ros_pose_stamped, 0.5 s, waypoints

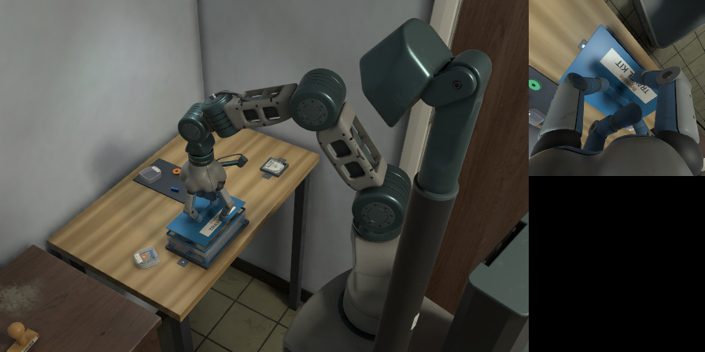R 540 60 878, 0 -1 -100, -23 97 -1, 45, tips 0 -31 158, 49 0 157, 0 34 159, 24 0 99. Base. Camera -260 649 1827, 54 -54 -65, -70 -71 0
pose: {position: {x: 0.5403, y: 0.0599, z: 0.8783}, orientation: {x: 0.116, y: -0.993, z: 0.003, w: 0.002}}
gripper: {position: 0.0453}
thumb: {thumb_x: 0.0000, thumb_y: -0.0308, thumb_z: 0.1579}
index: {index_x: 0.0492, index_y: 0.0000, index_z: 0.1575}
middle: {middle_x: 0.0000, middle_y: 0.0336, middle_z: 0.1587}
ring: {ring_x: 0.0238, ring_y: 0.0000, ring_z: 0.0986}
base: {forward: 0.0000, left: 0.0000, turn_left: 0.000}

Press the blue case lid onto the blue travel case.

pose: {position: {x: 0.5396, y: 0.0610, z: 0.8688}, orientation: {x: 0.116, y: -0.993, z: -0.002, w: -0.005}}
gripper: {position: 0.0304}
thumb: {thumb_x: 0.0000, thumb_y: -0.0241, thumb_z: 0.1558}
index: {index_x: 0.0487, index_y: 0.0000, index_z: 0.1570}
middle: {middle_x: 0.0000, middle_y: 0.0246, middle_z: 0.1562}
ring: {ring_x: 0.0234, ring_y: 0.0000, ring_z: 0.0990}
base: {forward: 0.0001, left: 0.0000, turn_left: 0.000}
